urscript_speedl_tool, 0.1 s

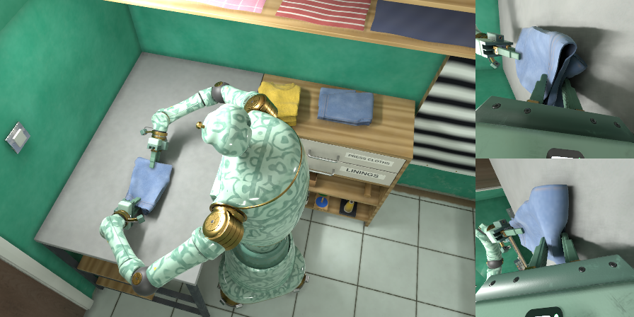R -410 1470 911, -22 61 -76, 16 79 59, 27. L -456 1469 720, 22 61 76, -16 80 -58, 30. Base. Camera 1501, -2 84 54, 100 2 0

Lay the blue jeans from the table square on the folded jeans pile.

speedl(in_tool([-0.001, 0.004, 0.014, -0.09, 0.01, -0.02]), a=5) # right
rq_move(199) # right
speedl(in_tool([-0.007, -0.004, -0.001, 0.00, 0.00, 0.00]), a=5) # left
rq_move(139) # left
set_base([0.000, 0.000, 0.00])
